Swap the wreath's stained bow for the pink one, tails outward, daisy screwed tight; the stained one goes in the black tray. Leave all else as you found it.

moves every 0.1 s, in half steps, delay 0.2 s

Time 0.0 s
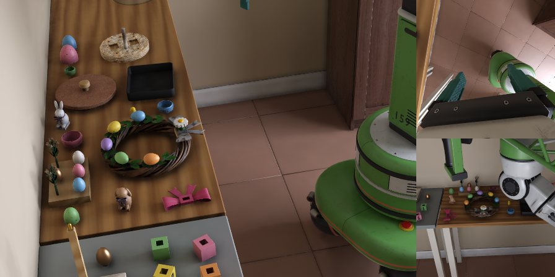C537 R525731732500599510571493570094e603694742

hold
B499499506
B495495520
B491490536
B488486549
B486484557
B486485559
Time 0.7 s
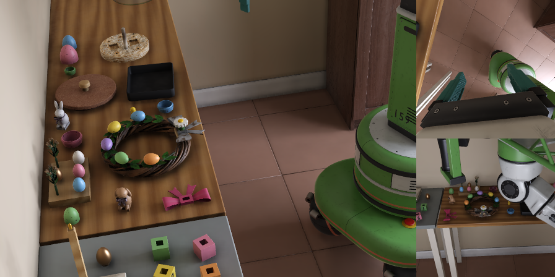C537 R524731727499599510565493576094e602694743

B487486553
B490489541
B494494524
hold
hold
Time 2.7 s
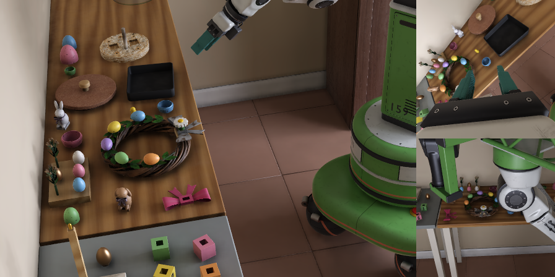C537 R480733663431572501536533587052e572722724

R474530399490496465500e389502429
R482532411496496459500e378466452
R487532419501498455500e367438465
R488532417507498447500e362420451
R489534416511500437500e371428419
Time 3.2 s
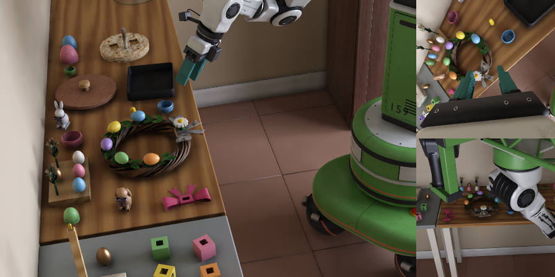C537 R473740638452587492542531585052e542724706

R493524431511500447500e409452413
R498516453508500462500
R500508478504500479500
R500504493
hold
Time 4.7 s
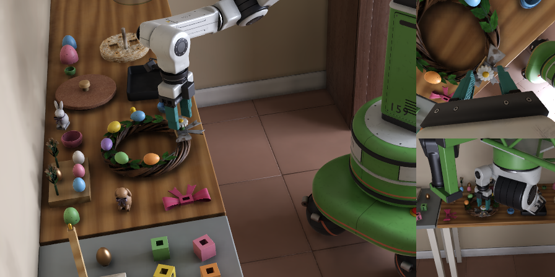C537 R468761620500600500550500587050e516712686

hold
R502498501500500500485
hold
hold
hold
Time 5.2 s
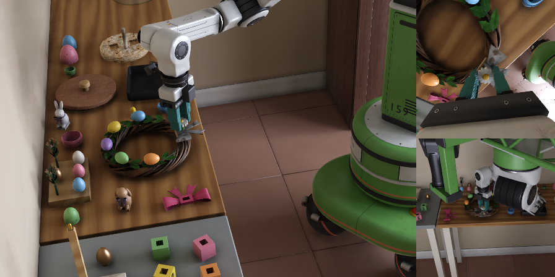C537 R468763620500600500550500587035e517713686

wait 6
R501504498
R501510498500494500500
R501512498500464500500
R501512498500440500500e494488508
R502512501500454500500e497494505
R502512501500480500500e502502501
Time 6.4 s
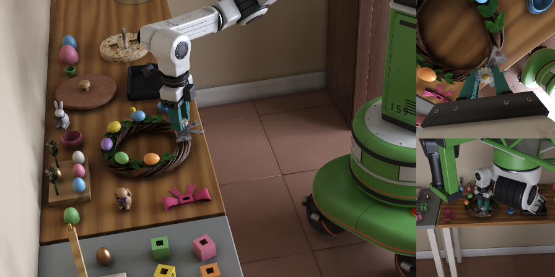C537 R468763620500600500534500594034e516712687

hold
hold
R503512499500452500500
R503512499500402500500e485476512
R502512501500384500500e485474512
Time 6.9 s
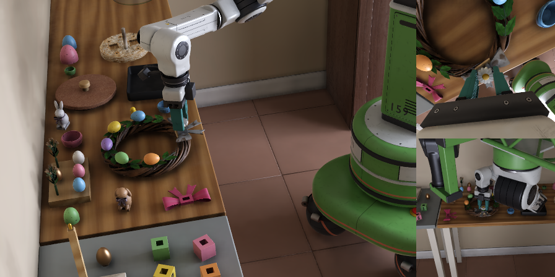C537 R468763620500600500520500598034e515710687

R502512501500382500500e483472511
R502510501502380501500e483470511
R502510501502380501500e484472509
R502510501502380501500e484472506
R502510501502382501500e484470506
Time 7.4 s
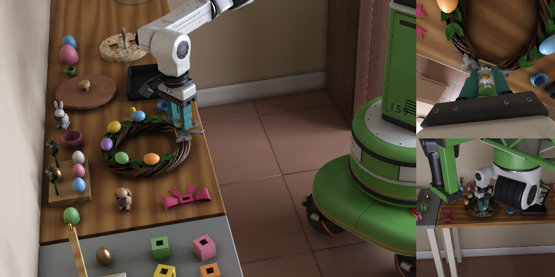C537 R468763619500600500429500570034e511702691

R502510501502384501500e488476504
R501510503502384501500e497496501
R499510502502386501500e500500500
R499510502502386501500e504506498
R499510502502386501500e500500500
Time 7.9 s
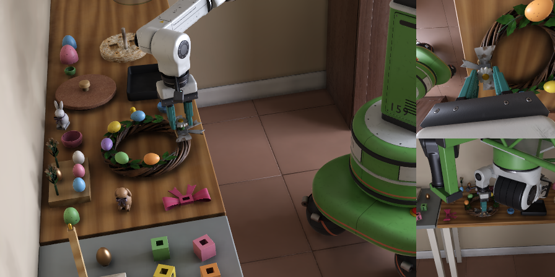C537 R468763619500600500408500460034e507696692

R499510502500386500500e503506499
R499510502500386500500e500502500
R499510502500386500500e504506498
R500510500500386500500e501502498
R498510499499384502500e494490501
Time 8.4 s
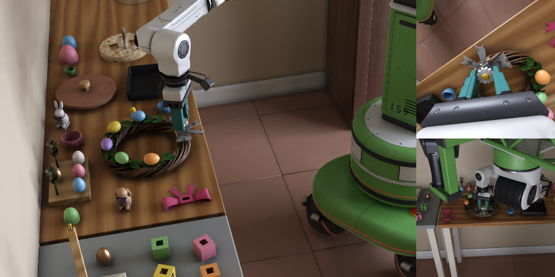C537 R468763620500600500478500402034e507696692

R498510499499412502500e491486499
R498510499502458501500e497494498
hold
hold
R498510499500498500511
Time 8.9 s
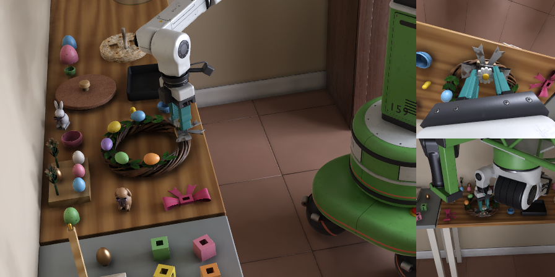C537 R468763620500600500556500417034e506693692

hold
hold
hold
hold
hold
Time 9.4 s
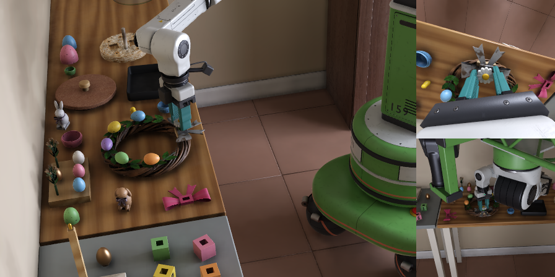C537 R468763620500600500557500418034e506693692

R500500500499512502500e506510502
R500500500499550502500e528552494
R502498501500590500500e537570488
R502498501500608500500e529554486
R500498500500612500500
